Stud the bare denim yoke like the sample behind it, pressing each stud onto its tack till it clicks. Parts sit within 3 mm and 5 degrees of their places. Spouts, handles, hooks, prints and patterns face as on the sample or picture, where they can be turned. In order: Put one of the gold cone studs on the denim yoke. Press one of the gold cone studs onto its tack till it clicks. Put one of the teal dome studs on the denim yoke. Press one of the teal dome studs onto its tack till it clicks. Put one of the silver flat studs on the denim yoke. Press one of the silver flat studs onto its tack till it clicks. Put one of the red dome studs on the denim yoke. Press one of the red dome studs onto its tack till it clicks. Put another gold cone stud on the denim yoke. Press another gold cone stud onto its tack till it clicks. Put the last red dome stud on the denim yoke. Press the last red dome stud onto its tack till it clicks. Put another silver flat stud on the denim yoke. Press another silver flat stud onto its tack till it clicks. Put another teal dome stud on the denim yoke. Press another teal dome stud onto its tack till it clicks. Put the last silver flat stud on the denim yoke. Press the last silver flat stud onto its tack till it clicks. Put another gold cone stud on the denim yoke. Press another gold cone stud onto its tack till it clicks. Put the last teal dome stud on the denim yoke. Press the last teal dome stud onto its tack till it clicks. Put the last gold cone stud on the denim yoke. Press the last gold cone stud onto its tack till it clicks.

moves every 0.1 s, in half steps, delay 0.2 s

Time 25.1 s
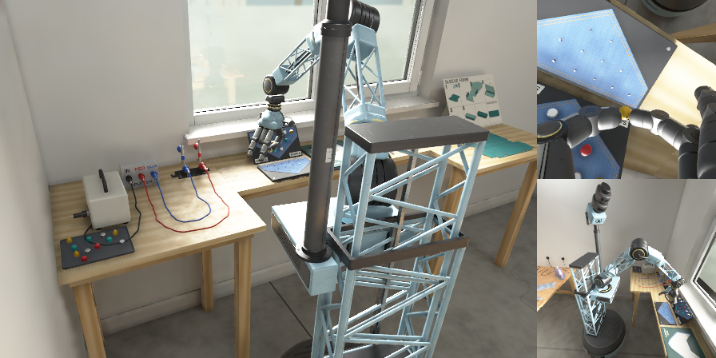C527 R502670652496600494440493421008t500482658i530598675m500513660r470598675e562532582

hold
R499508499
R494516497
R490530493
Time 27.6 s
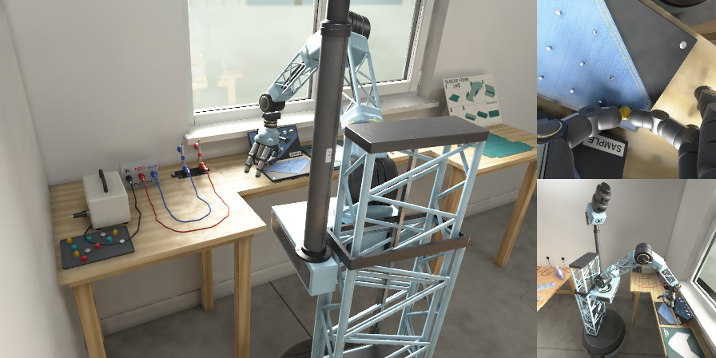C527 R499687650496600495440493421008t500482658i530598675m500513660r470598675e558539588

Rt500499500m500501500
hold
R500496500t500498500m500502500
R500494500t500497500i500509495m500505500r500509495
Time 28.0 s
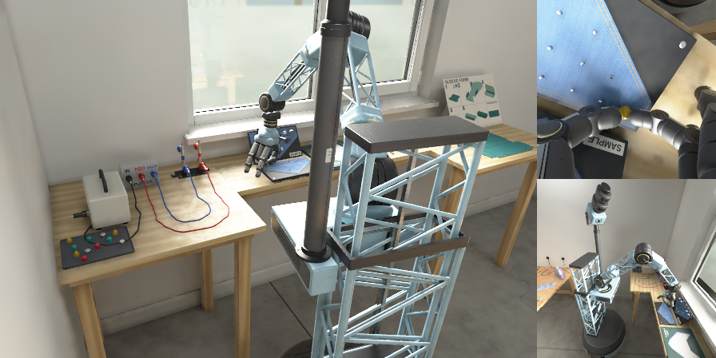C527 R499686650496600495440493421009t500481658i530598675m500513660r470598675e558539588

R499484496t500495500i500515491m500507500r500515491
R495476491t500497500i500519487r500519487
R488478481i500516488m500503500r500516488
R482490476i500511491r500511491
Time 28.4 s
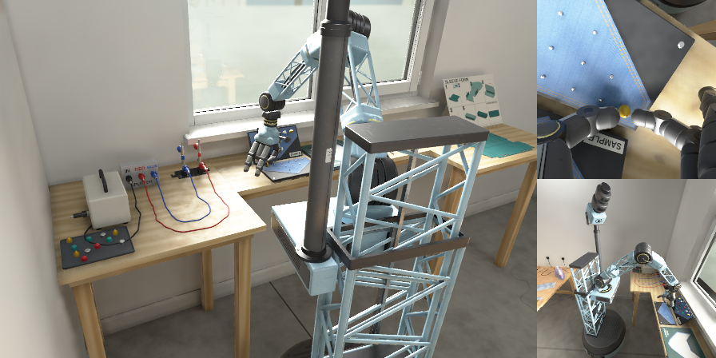C527 R499685649496600495440493421017t500478658i530609670m500519660r470609670e558537587

R485506481i500508494r500508494
R493516493
R500522500
R500524500i500501499r500501499
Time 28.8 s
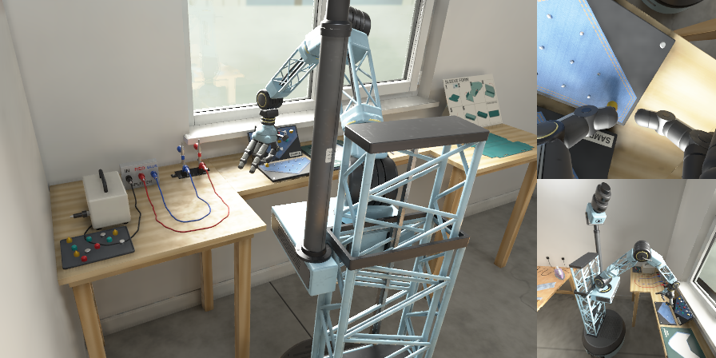C527 R496683645496600495440494421020t500477658i530623659m500520660r470623659e557536585

R499528499
R500532497
R500532497t500496506
R499526496
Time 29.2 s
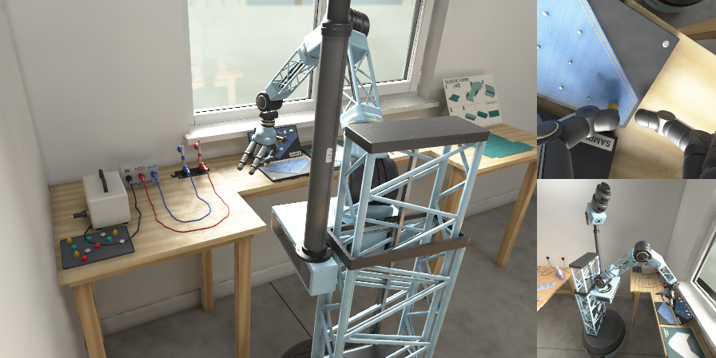C527 R497685646496600496439495421017t500480653i530624657m500520660r470624657e556537586

R496502493t500494509
R495478491t500493510
R496476493t500492510
Rt500495506
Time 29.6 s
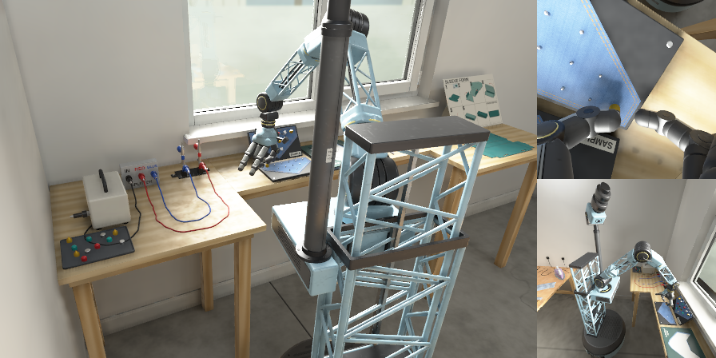C527 R497684646496600496439495421018t500479655i530624657m500520660r470624657e556536585

Rt500501499
Rt500503496
hold
R500492497t500500498m500503500
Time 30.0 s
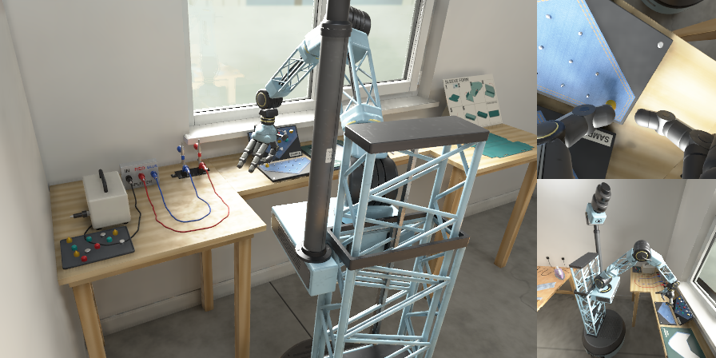C527 R496682645496600495440493421022t500475660i530624657m500520660r470624657e557535585

R496480493501500501500t500499499
R485474473506500503500
R473478446513502504500
R459486417518504507500
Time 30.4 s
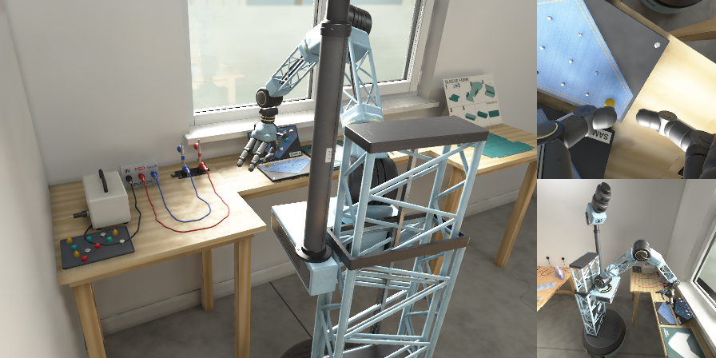C527 R495679644495600496440494420024t500475658i530624657m500523660r470624657e557532582

R450490399527506510500
R445496391528508515500
R444498393524508513500e451452411
R443500397515508513500e456468428
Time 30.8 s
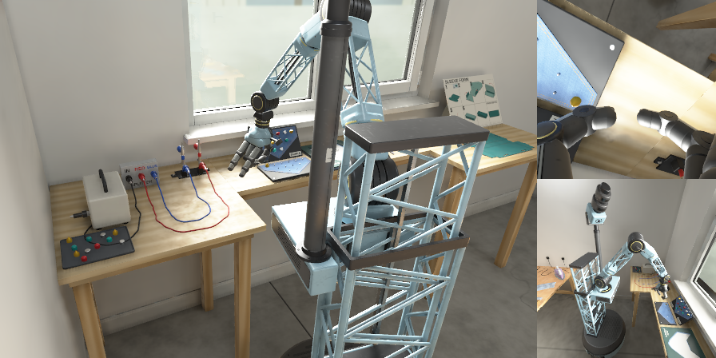C527 R486677626489598513436503423025t500475658i530624657m500523661r470624657e550521565

R438500398507506510500
R434500397500506508500
R431500400496506507500
R431502403493506507500
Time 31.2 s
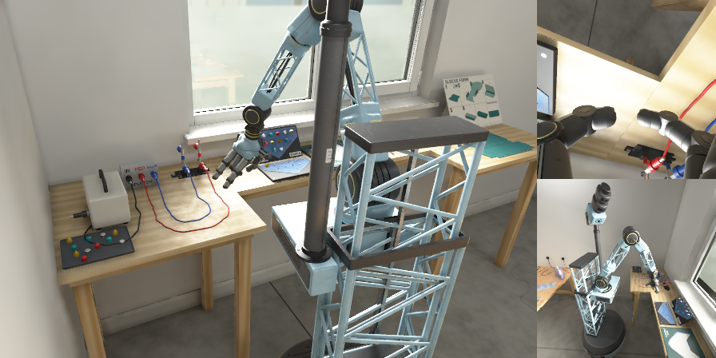C527 R474677605482596521432503427025t500475658i530624657m500523661r470624657e540515551

R430500404491506505500
R427500404491506505500
R425500405491506505500
R424502407491506505500
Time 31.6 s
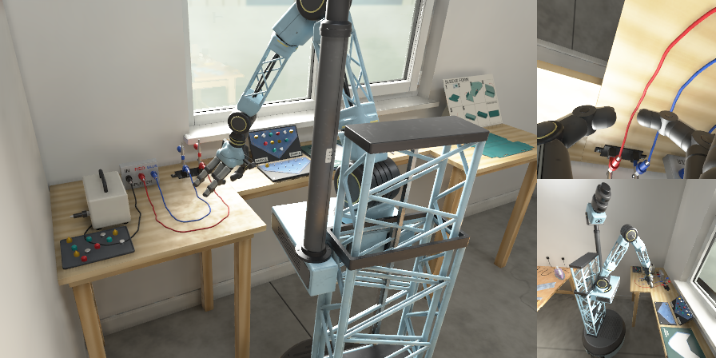C527 R460677586479596517429497430025t500475658i530624657m500523661r470624657e531514543

R423500408491506505500
R423500408493506507500
R421500409493506507500
R421500409493506507500
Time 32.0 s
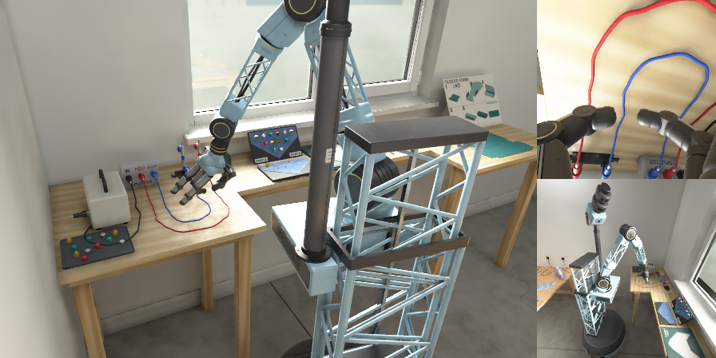C527 R444677567477596514426491434025t500475658i530624657m500523661r470624657e523515536

R420500411493506507500
R420500411493506507500
R418500412493504507500
R417502416491504505500
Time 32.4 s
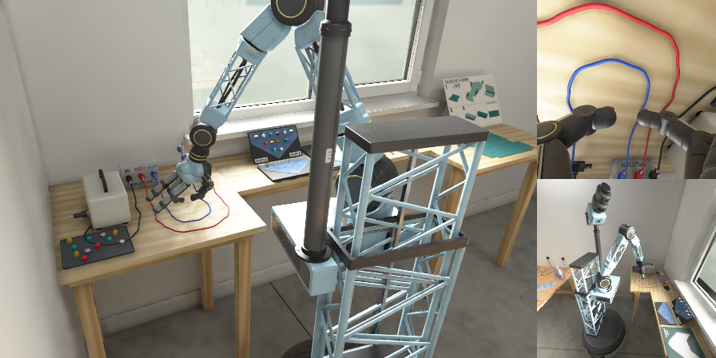C527 R428677549473596510423485438025t500475658i530624657m500523661r470624657e513516529

R415502415490506504500
R412502418489506500500
R410502420487506493500
R405504427488506484500
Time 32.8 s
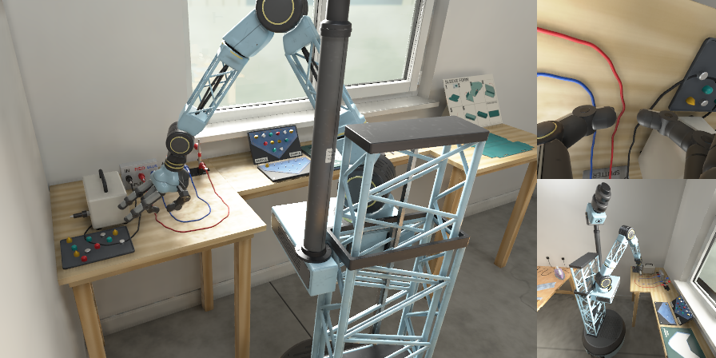C527 R411677531472596506421480442025t500475658i530624657m500523661r470624657e503521524

R399506433488506479500
R396508439489506477500
R402512450491506479500
R417518460495504483500
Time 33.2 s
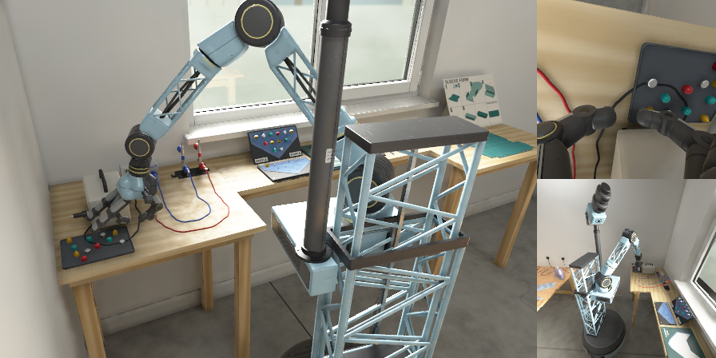C527 R392679517486599499416487447025t500475658i530624657m500523661r470624657e488532525

R442526475497502491500
R469526485499500496500
hold
hold
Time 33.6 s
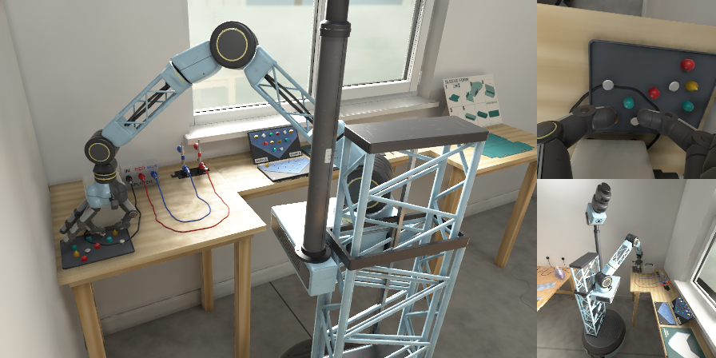C527 R379683511495600497414494449025t500475658i530624657m500523661r470624657e475545524

R501498501500500503500
hold
hold
R501516499t500502500m500498500
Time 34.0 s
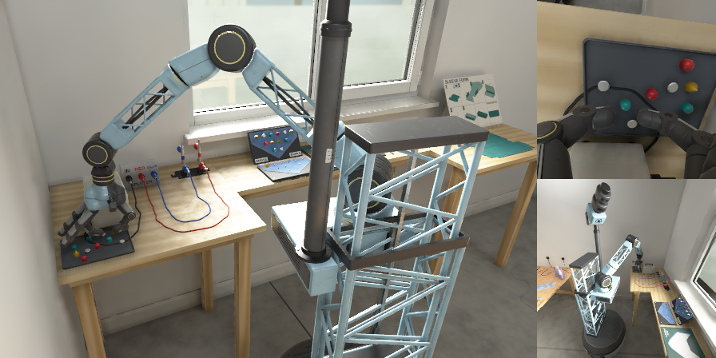C527 R379684511494600497414493449025t500475658i530624657m500523661r470624657e475545524

R500528497t500506500m500495500
R500534497m500494500
R499522499m500494500
R500510500t500503500m500494500
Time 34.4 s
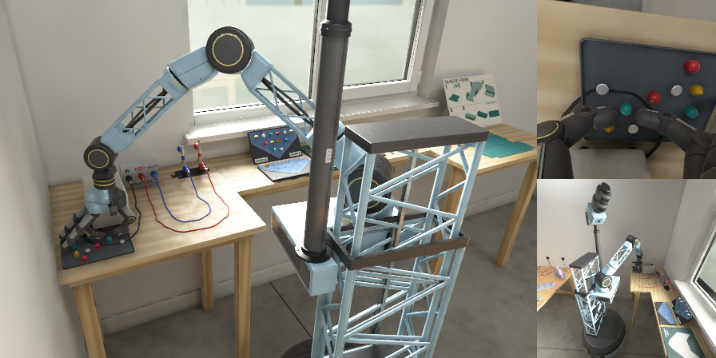C527 R379688511494600497414493449017t500479658i530624657m500520661r470624657e473547524

R500504500t500503500m500494500
Rt500503500m500494500
Rt500499499m500499499
Rt500501498i500498502m500496497r500498502
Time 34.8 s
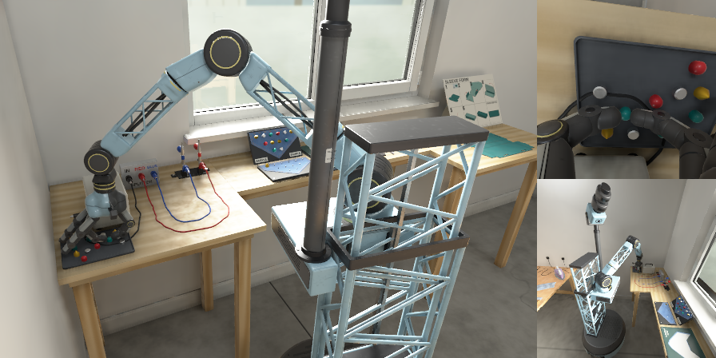C527 R379690511494600497414493449009t500482658i530624657m500514661r470624657e473548524

Rt500502497i500493506m500494495r500493506
R500498500t500504498m500493496
R500494500t500504498i500492506r500492506
R501482501t500505498i500492506m500493497r500492506
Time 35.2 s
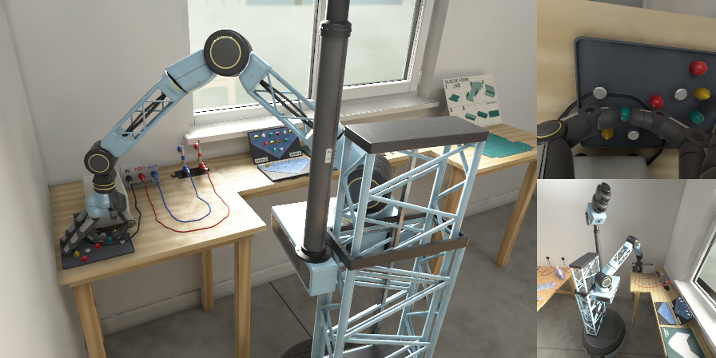C527 R379690511494600497414493449009t500481657i530620661m500513659r470620661e473548524

R506468503i500492506r500492506
R528454512501500504500i500492505r500492505
R553450524501498510500i500492505r500492505
R584458538504496518500i500492505r500492505
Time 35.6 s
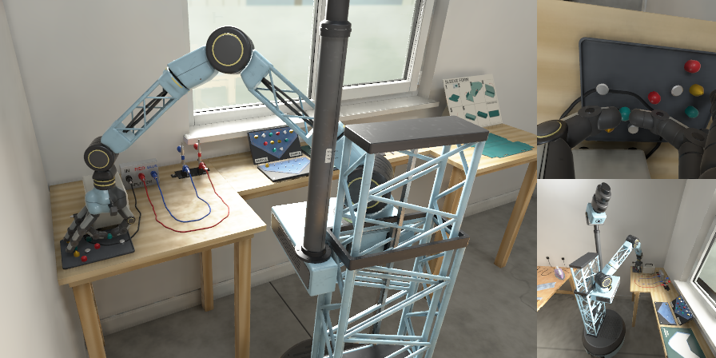C527 R380684512493600497414492449009t500481658i530611668m500513660r470611668e476544524

R601470550508496526500i500492505r500492505
R612482559511496526500i500492504r500492504
R612488567512494521500
R606492578512494513500
